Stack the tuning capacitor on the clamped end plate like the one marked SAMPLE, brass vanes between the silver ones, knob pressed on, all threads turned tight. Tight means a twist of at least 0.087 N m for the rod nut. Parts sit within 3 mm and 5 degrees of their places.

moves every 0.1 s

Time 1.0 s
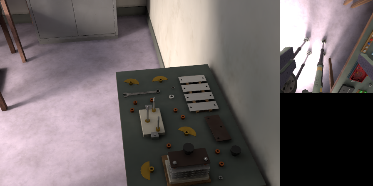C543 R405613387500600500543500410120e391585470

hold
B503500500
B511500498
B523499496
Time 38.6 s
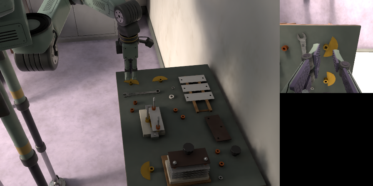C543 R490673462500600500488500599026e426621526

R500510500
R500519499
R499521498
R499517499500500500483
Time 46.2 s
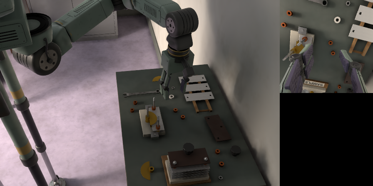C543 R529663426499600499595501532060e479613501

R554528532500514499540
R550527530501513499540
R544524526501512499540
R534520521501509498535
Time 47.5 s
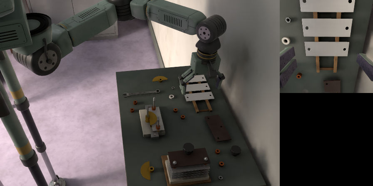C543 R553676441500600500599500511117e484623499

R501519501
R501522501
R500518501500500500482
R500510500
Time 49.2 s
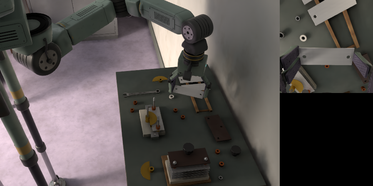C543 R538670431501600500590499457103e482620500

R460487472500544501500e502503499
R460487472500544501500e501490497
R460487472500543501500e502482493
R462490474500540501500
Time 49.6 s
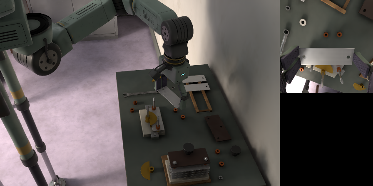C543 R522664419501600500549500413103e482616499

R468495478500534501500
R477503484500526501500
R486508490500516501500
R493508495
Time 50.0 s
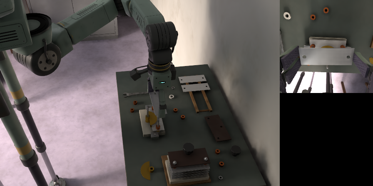C543 R512664412500600501513501401103e484617497

hold
R500501499
hold
hold
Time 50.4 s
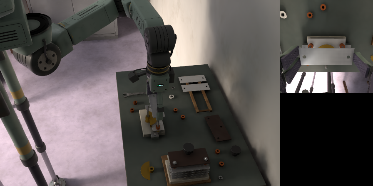C543 R512666412500600500511500401103e485618497

hold
R500500501
R500501501
R500503501
R500505500
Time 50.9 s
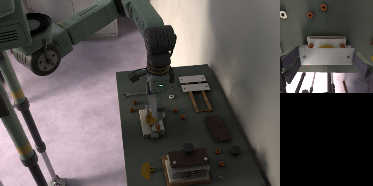C543 R512666412500600500512500401103e484618497

R500506500
R500506500
R500506500
R500506500
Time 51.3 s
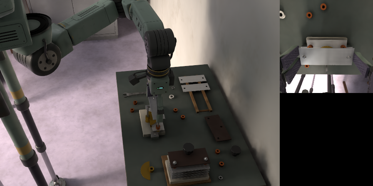C543 R512669412500600500512500401103e484619497

R500506500
R500506500
R500506500
R500506500
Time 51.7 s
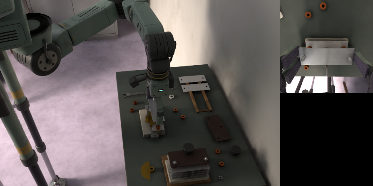C543 R512671412500600500512500401103e485621497

R500506500
R500506500
R500506500
R500506500
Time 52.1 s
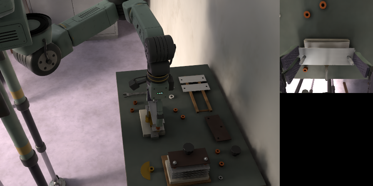C543 R512674412500600500512500401103e485622497

R500506500
R500506500
R500506500
R500506500
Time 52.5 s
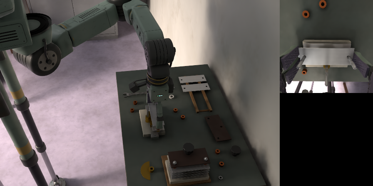C543 R512676412500600500512500401103e485623497

R500506500
R500506500
R500505500
hold
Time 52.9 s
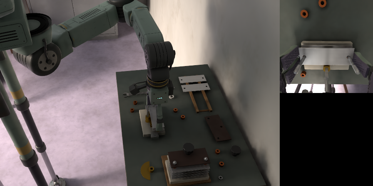C543 R512679412500600500512500401103e485624498

hold
hold
R500500500500500500510
R500500500500500500509
hold
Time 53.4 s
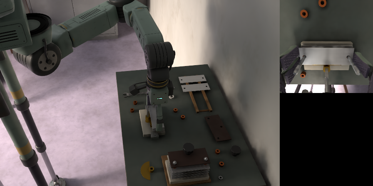C543 R512679412500600500512500401107e485624498

hold
hold
hold
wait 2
R500487500
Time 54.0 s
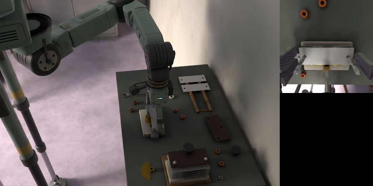C543 R512678412500600500512500401112e485624498

R500472500
R502456502500501500500
R506451505500502500460e495472499
R520473514500506500460e493482503
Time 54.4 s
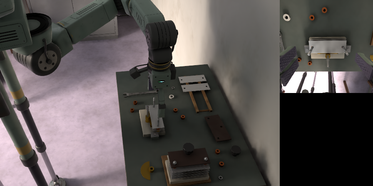C543 R513661413500600500509500400111e484616497

R533503523500509500460
R538525526500510501460
R532529522500508500460
R523527516500506500460
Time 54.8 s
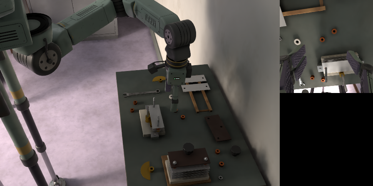C543 R527670423499600500497500400079e482620500

R515520511500504499460
R508511506500502499460
R503504502500501499460
R500501500500500500468
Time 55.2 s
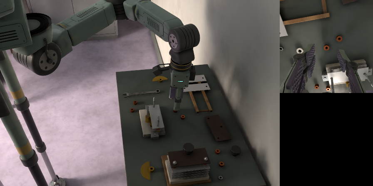C543 R530674425500600500494500400043e482623501

hold
R500500500
hold
hold
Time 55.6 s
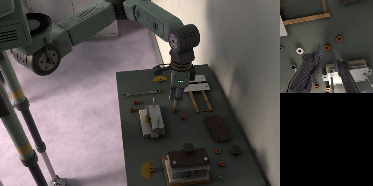C543 R530674425500600500494500400024e482623501

R500510500
R500519500
R500522500
R500518500500500499485
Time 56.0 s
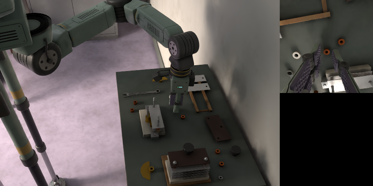C543 R530681425500600500494500400024e482626501

R499511500
R500504500
hold
hold
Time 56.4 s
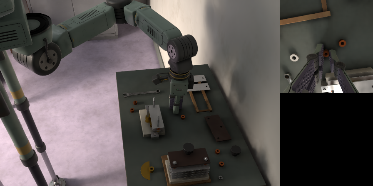C543 R530682425500600500494500400011e481627501

hold
R500500500500500500497
hold
hold
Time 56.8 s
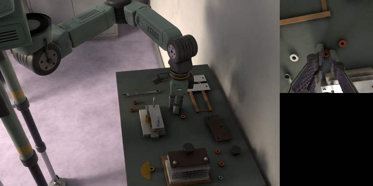C543 R530682425500600500494500400011e481627501

hold
hold
R500486500
R498470500
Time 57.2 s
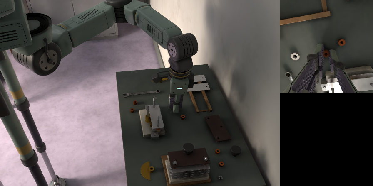C543 R530679425500600500494500400011e481627501

R489454499
R477449497
R465456495e486462504
R458472494501501501500e484466506
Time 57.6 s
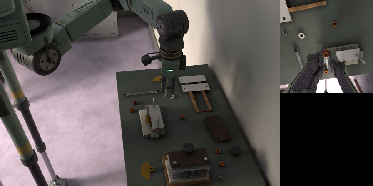C543 R519661423501600500494500400011e478615502

R464491496e487482506
R475503497
R488507498
R496505499
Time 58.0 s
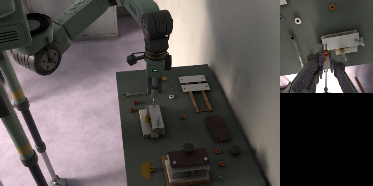C543 R510661422500600500493500400011e474610504

hold
hold
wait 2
R500501500
R500502500
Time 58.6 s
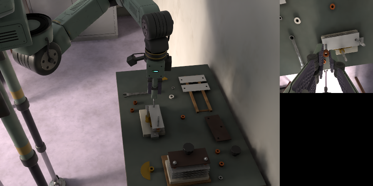C543 R510661422500600500493500400011e474611504

R500504500
R500506501
R500506500
R500506500
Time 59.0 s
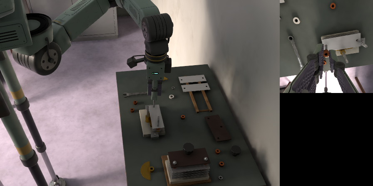C543 R510664422500600500493500400011e475612504

R500506500
R500506500
R500506500
R500506500
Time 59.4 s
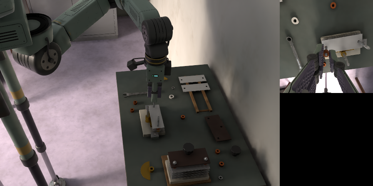C543 R510666422500600500493500400011e475613505

R500506500
R500506500
R500506500
R500506500
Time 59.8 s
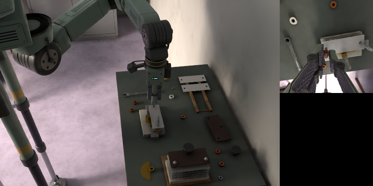C543 R510668422500600500493500400011e475614505

R500506500
R500506500
R500506500
R500506500
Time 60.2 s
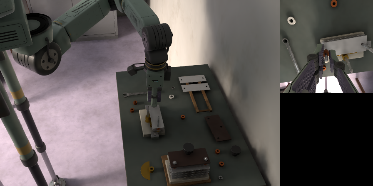C543 R510671422500600500493500400011e475615505

R500506500
R500506500
R500506500
R500504500
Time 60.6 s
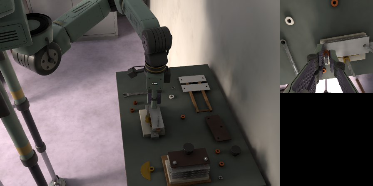C543 R510673422500600500493500400011e475617505

R500502500
hold
hold
R500500500500500500510
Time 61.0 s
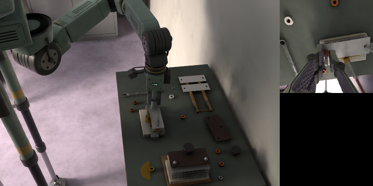C543 R510674422500600500493500400011e475617505

hold
hold
hold
hold
hold
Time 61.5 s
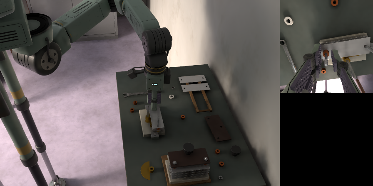C543 R510674422500600500493500400021e475617505

R500487500
R502474500500499500500
R508462498
R518461496500500500503
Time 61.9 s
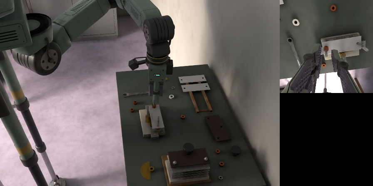C543 R513663422500600500494500400021e475613504

R532485492
R542515489
R543532489
R538531491
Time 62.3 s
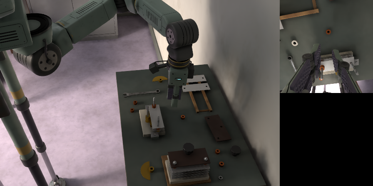C543 R528667418499600500494500400024e483613497

R528525493
R519520495
R510511498
hold
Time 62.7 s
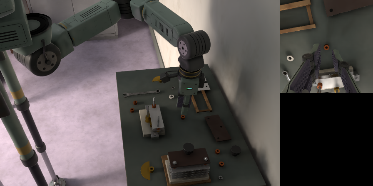C543 R535674417500600500494500400024e488618493

hold
R500501500
hold
hold
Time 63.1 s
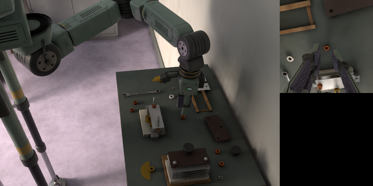C543 R535674417500600500494500400024e488618493

R499510500
R499519500
R500523500
R500518500500500500485
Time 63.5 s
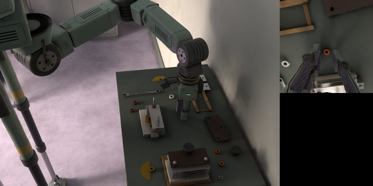C543 R535681417500600500494500400024e488620493

R500511500
hold
hold
R500500500
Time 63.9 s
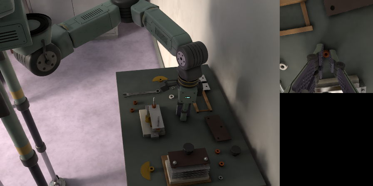C543 R535683417500600500494500400011e488622493

hold
hold
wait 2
R499489499
R497476498
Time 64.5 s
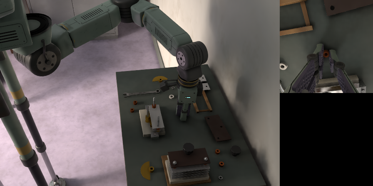C543 R535682416500600500494500400011e488621493

R490463493
R481458487
R471461480
R463469475
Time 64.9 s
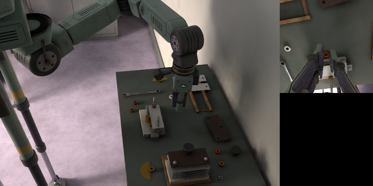C543 R528666412500600500494500400011e487613492

R462478474
R467486477
R475496482
R484505488
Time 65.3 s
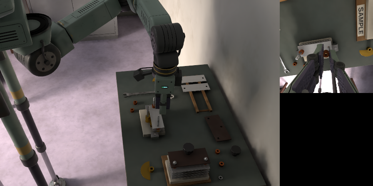C543 R515659402501600501494501400011e489608488

R493507495
R498505498
hold
R500501500
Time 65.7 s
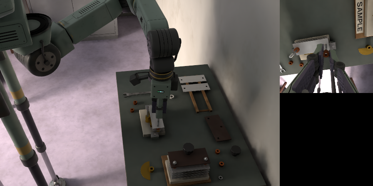C543 R513661401500600500494500400011e489608487

hold
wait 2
R500502501
R501504501
R500505501
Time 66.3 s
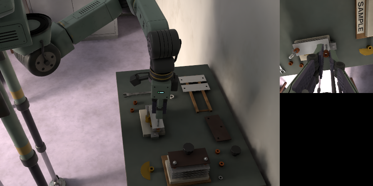C543 R513662401500600500494500400011e489609488

R500505500
R500506500
R500507500
R500506500
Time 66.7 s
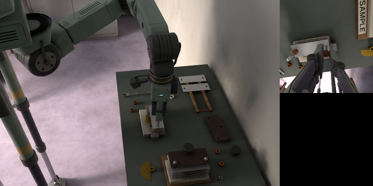C543 R513665401500600500494500400011e489610488

R500506500
R500506500
R500506500
R500506500
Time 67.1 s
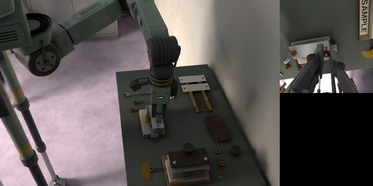C543 R513667401500600500494500400011e490611488

R500506500
R500506500
R500506500
R500506500
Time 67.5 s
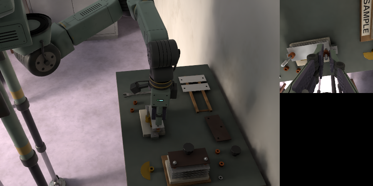C543 R513670401500600500494500400011e490612488

R500506500
R500506500
R500506500
R500506500
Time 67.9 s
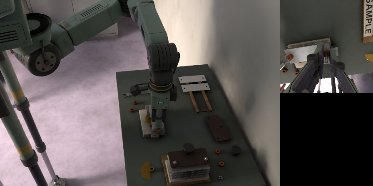C543 R513672401500600500494500400011e490613488

R500506500499500500500
R500505500
R500503500
hold
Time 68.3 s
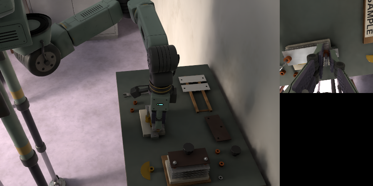C543 R513674401500600499494499400011e490615489

hold
R500500500500500500510
hold
hold
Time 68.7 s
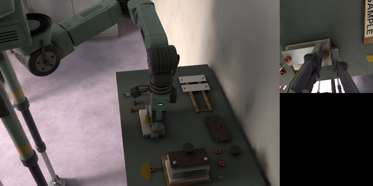C543 R513674401500600499494499400021e490615489

hold
hold
hold
R501488500
R501473502501499500500
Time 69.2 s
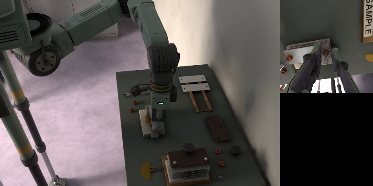C543 R513671401500600500494500400021e490614489

R501458508501495500500
R501455517500489500505
R504470535500478500500
R506494551500468500500
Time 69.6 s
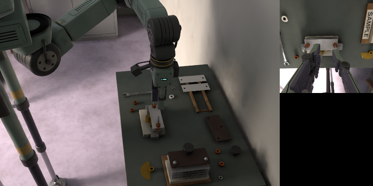C543 R514657411500600500515500401026e484606493

R507511560500463501500
R507517562500462500500
R506518561500462500500
R507518562500462500500
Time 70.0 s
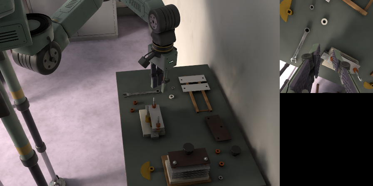C543 R516663436500600499564499423026e467608509

R507518560500463500500
R506518558501464500500
R506516552501468500500
R505513543501474500500
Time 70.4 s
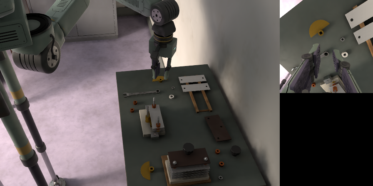C543 R519670458500600499592500461026e452610517

R504511531501481500500
R502509521500487500500
R501506510500493500500
R500502504
